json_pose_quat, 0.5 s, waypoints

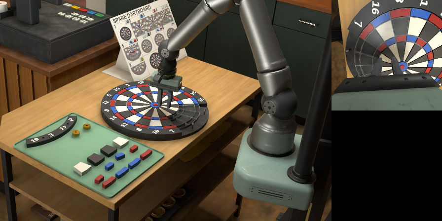R 456 -134 75, 0 0 -100, 100 -7 0, 25. Base. Camera 75 1518 1029, 19 -84 -50, -96 -26 7
{"arm": {"position": [0.456, -0.134, 0.075], "rotation": [0.002, 0.733, 0.681, 0.000], "gripper": 0.025}, "base": [0.000, 0.000, 0.000]}

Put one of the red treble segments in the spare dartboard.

{"arm": {"position": [0.487, 0.054, 0.074], "rotation": [0.000, 0.793, 0.609, -0.002]}}
